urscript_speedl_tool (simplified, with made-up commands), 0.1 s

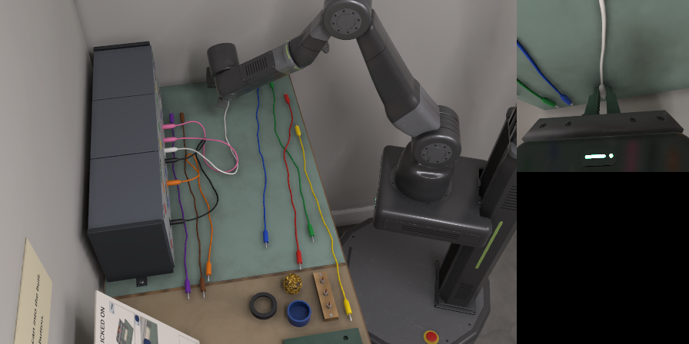R -92 1115 1251, 1 87 50, -100 0 2, 11. Base. Camera 1130, -1 77 64, 100 1 0

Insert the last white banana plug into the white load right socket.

speedl(in_tool([-0.023, 0.011, -0.135, -0.18, -0.01, -0.30]), a=5)
rq_move(255)
set_base([0.000, 0.000, 0.00])
